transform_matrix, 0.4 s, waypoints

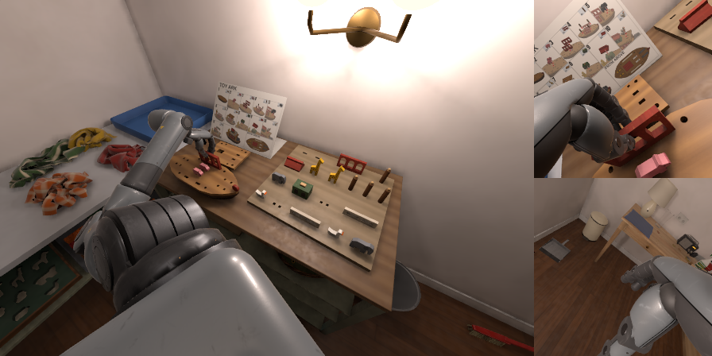R 421 -438 341, 0 0 -100, 36 -93 0, 96, tips 17 -13 122, 29 106 123, 6 107 125, -18 107 121. L 288 701 130, 3 1 -100, -95 -30 -3, 8, tips 17 -35 124, 25 -60 125, 6 -60 125, -14 -43 56. Base. Head 52 46. Camera 100 63 613, 43 55 -72, 78 -62 0
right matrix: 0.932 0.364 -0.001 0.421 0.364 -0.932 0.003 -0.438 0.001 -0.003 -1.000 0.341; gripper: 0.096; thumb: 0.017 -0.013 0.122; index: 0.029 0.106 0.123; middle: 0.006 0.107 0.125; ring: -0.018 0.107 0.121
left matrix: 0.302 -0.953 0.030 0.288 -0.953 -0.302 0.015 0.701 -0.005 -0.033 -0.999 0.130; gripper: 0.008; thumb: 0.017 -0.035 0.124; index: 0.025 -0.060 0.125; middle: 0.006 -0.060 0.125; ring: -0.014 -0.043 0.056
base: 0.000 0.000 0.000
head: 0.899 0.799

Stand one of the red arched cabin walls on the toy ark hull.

right matrix: 0.932 0.364 -0.001 0.421 0.364 -0.932 0.003 -0.437 0.000 -0.003 -1.000 0.341
left matrix: 0.302 -0.953 0.028 0.288 -0.953 -0.302 0.011 0.701 -0.002 -0.030 -1.000 0.127; gripper: 0.017; thumb: 0.016 -0.029 0.124; index: 0.025 -0.065 0.125; middle: 0.006 -0.065 0.125; ring: -0.014 -0.042 0.058
base: 0.000 0.000 -0.001
